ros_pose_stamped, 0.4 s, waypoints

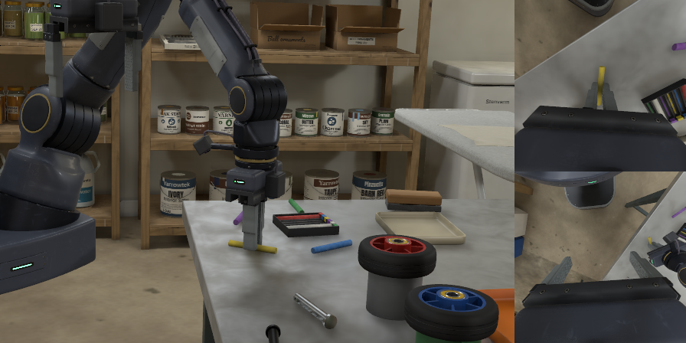R 370 75 265, 0 0 -100, 0 100 0, 110. L 447 312 15, 0 0 -100, -38 92 0, 9. Camera 1371 -571 430, -70 67 -23, 69 73 4
right_pose: {position: {x: 0.3697, y: 0.0753, z: 0.2651}, orientation: {x: 0.000, y: -1.000, z: 0.001, w: 0.001}}
right_gripper: {position: 0.1100}
left_pose: {position: {x: 0.4475, y: 0.3117, z: 0.0155}, orientation: {x: -0.196, y: 0.981, z: 0.000, w: 0.002}}
left_gripper: {position: 0.0090}

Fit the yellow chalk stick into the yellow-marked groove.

right_pose: {position: {x: 0.3698, y: 0.0752, z: 0.2651}, orientation: {x: 0.000, y: -1.000, z: 0.001, w: 0.000}}
left_pose: {position: {x: 0.4453, y: 0.3200, z: 0.0428}, orientation: {x: -0.228, y: 0.974, z: -0.002, w: -0.003}}
left_gripper: {position: 0.0063}
